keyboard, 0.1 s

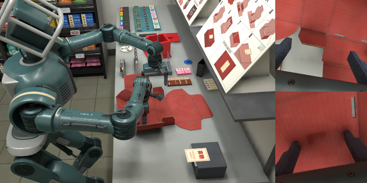R -7 874 893, 0 100 0, 15 0 -99, 80. L 59 798 1058, 0 100 0, -99 0 -16, 103. Base. Camera 889, -2 62 78, 100 4 0

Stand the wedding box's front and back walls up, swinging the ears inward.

L> d1
